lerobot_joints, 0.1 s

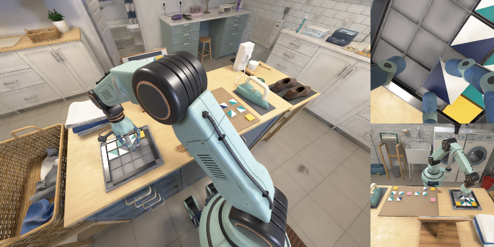R joints -28 32 82 2 71 28, 417 263 66, -27 -1 -96, 96 -1 -27, 47, tips 0 -41 147, 24 11 149, -25 11 149. Torso joints 222. Base. Camera 41 175 601, 53 -29 -79, -48 -88 0
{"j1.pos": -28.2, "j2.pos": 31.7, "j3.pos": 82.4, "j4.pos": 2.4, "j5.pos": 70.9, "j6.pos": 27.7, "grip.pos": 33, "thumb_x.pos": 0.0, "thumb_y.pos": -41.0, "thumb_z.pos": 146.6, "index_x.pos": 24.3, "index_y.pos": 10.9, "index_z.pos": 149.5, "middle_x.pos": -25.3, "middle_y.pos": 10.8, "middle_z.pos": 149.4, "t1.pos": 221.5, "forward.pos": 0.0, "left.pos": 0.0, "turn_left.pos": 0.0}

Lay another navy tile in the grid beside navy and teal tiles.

{"j1.pos": -28.8, "j2.pos": 33.0, "j3.pos": 81.1, "j4.pos": 2.7, "j5.pos": 70.6, "j6.pos": 28.1, "grip.pos": 23, "thumb_x.pos": 0.0, "thumb_y.pos": -40.8, "thumb_z.pos": 146.6, "index_x.pos": 10.9, "index_y.pos": 7.6, "index_z.pos": 144.8, "middle_x.pos": -12.2, "middle_y.pos": 8.7, "middle_z.pos": 145.2, "t1.pos": 221.6, "forward.pos": 0.0, "left.pos": 0.0, "turn_left.pos": 0.0}
